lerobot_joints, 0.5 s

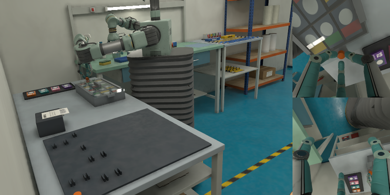R joints 100 48 -82 126 -117 121 134, 385 -204 199, 0 1 -100, 10 100 1, 142, tips 0 -82 147, 71 41 147, -71 41 147. L joints 79 23 -76 93 -144 126 66, 517 87 92, 0 0 -100, 75 66 0, 23, tips 0 19 146, 17 -10 146, -18 -10 147. Torso joints 316. Base. Camera -182 1588 478, 18 -92 -34, -98 -16 -8
{"right_j1.pos": 99.8, "right_j2.pos": 48.2, "right_j3.pos": -82.0, "right_j4.pos": 126.4, "right_j5.pos": -117.4, "right_j6.pos": 121.2, "right_j7.pos": 133.6, "right_grip.pos": 100, "right_thumb_x.pos": 0.0, "right_thumb_y.pos": -81.8, "right_thumb_z.pos": 146.7, "right_index_x.pos": 70.7, "right_index_y.pos": 40.8, "right_index_z.pos": 146.7, "right_middle_x.pos": -70.7, "right_middle_y.pos": 40.8, "right_middle_z.pos": 146.7, "left_j1.pos": 79.5, "left_j2.pos": 22.7, "left_j3.pos": -75.5, "left_j4.pos": 93.3, "left_j5.pos": -143.9, "left_j6.pos": 125.7, "left_j7.pos": 65.5, "left_grip.pos": 16, "left_thumb_x.pos": 0.0, "left_thumb_y.pos": 18.9, "left_thumb_z.pos": 146.4, "left_index_x.pos": 17.2, "left_index_y.pos": -9.8, "left_index_z.pos": 146.2, "left_middle_x.pos": -17.5, "left_middle_y.pos": -10.0, "left_middle_z.pos": 146.8, "t1.pos": 316.1, "forward.pos": 0.0, "left.pos": 0.0, "turn_left.pos": 0.0}

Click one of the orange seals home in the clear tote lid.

{"right_j1.pos": 99.8, "right_j2.pos": 48.2, "right_j3.pos": -82.1, "right_j4.pos": 126.4, "right_j5.pos": -117.4, "right_j6.pos": 121.2, "right_j7.pos": 133.6, "right_grip.pos": 100, "right_thumb_x.pos": 0.0, "right_thumb_y.pos": -81.8, "right_thumb_z.pos": 146.7, "right_index_x.pos": 70.7, "right_index_y.pos": 40.8, "right_index_z.pos": 146.8, "right_middle_x.pos": -70.7, "right_middle_y.pos": 40.8, "right_middle_z.pos": 146.8, "left_j1.pos": 80.0, "left_j2.pos": 22.8, "left_j3.pos": -75.5, "left_j4.pos": 93.5, "left_j5.pos": -143.5, "left_j6.pos": 126.1, "left_j7.pos": 65.4, "left_grip.pos": 3, "left_thumb_x.pos": 0.0, "left_thumb_y.pos": 10.7, "left_thumb_z.pos": 145.3, "left_index_x.pos": 10.0, "left_index_y.pos": -5.3, "left_index_z.pos": 144.7, "left_middle_x.pos": -8.4, "left_middle_y.pos": -4.7, "left_middle_z.pos": 144.7, "t1.pos": 316.1, "forward.pos": -0.3, "left.pos": 0.1, "turn_left.pos": 0.0}
